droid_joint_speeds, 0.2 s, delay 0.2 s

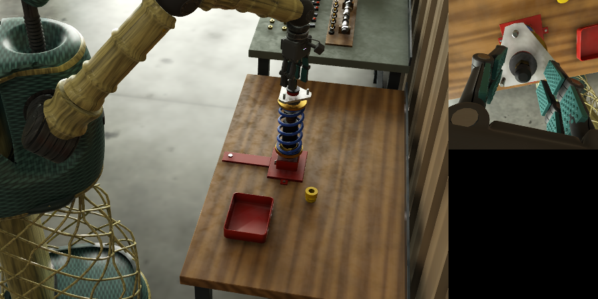R joints 140 3 30 86 -24 -61 85, 795 1 352, 0 0 -100, -78 -63 0, 52. Torso joints 578. Base. Camera 280 -1698 1490, 13 77 -63, 98 -17 0

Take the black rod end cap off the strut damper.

[0.00, 0.00, 0.00, 0.00, 0.00, 0.00, 0.00, 0.89, 0.000, 0.000, 0.000, 0.00]
